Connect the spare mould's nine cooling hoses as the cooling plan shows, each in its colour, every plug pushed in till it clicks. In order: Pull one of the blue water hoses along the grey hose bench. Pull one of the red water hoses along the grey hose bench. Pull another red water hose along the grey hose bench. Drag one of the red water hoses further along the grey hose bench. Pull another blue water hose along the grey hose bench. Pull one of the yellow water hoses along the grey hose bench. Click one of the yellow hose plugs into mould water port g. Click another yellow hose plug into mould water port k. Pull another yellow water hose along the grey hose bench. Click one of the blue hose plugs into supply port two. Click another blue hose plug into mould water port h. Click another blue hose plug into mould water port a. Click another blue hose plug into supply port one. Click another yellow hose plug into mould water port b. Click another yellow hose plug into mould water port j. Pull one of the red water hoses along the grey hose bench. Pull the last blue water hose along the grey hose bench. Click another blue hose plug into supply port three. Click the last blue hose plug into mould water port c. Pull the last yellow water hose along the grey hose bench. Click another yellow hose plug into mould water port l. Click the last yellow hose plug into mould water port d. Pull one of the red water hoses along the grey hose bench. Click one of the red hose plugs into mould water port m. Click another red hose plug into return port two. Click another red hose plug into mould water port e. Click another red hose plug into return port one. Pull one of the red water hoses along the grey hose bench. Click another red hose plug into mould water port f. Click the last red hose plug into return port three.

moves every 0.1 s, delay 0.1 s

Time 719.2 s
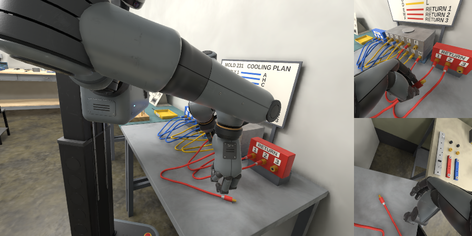C517 R538571361497584554504555416047t517515624i526579625m506579625r487540567e473490303 L550573415546586477490480403009t516468624i524442626m506444625r487458556e535492477

R510517519486507500500 L495496530488490505500
R509515517488506501500 L496499526489491508500
R508514516489505501500 L497500523489492510500
R507513514490505500500 L497502520489492512500
R507512514490505501500 L498503518489493512500
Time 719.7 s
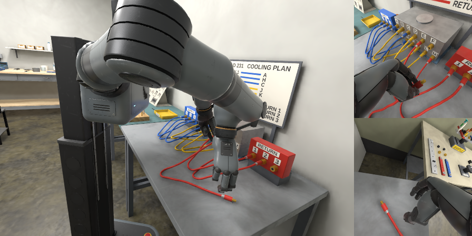C517 R543580370502594535494535406047t517515624i526579625m506579625r487540567e494493313 L547573429539585465511458410009t516468624i524442626m506444625r487458556e531492501

R507513515489505502500 L498504516489493511500
R507515517489505502500 L497506516489492511500
R508517517487506502500 L497509514489493510500
R508519517485507503500 L498511512490494509500
R507519516485508503500 L499511509493496507500
